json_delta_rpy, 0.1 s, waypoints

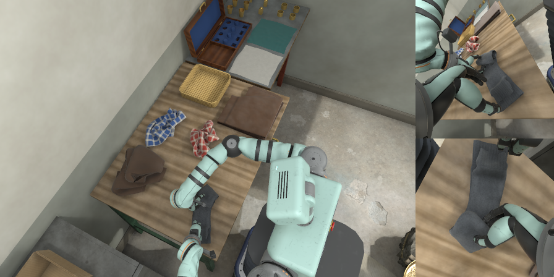R 458 5 846, -20 -79 -58, 14 56 -82, 25, tips 13 20 104, 18 58 105, 4 59 105. L 390 162 892, 0 0 -100, -47 88 0, 58, tips 13 -4 105, 17 -75 106, 4 -75 105. Base. Camera 175 356 2148, 27 -43 -86, -89 -45 -5

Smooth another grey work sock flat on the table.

{"right": {"position": {"x": 2.1, "y": 9.7, "z": 3.4}, "rotation": {"roll": 2.4, "pitch": -0.7, "yaw": 0.0}, "grip": 0.56, "thumb": {"thumb_x": 0.0, "thumb_y": -11.7, "thumb_z": 0.0}, "index": {"index_x": 0.0, "index_y": 11.9, "index_z": 0.0}, "middle": {"middle_x": 0.0, "middle_y": 11.8, "middle_z": 0.0}}, "left": {"position": {"x": -0.1, "y": -0.7, "z": -0.4}, "rotation": {"roll": 0.0, "pitch": -0.1, "yaw": 0.4}, "thumb": {"thumb_x": 0.1, "thumb_y": -0.1, "thumb_z": 0.0}, "index": {"index_x": 0.4, "index_y": 0.1, "index_z": 0.0}, "middle": {"middle_x": 0.0, "middle_y": -0.2, "middle_z": 0.0}}, "base": {"forward": 0.3, "left": 0.7, "turn_left": 0.0}}
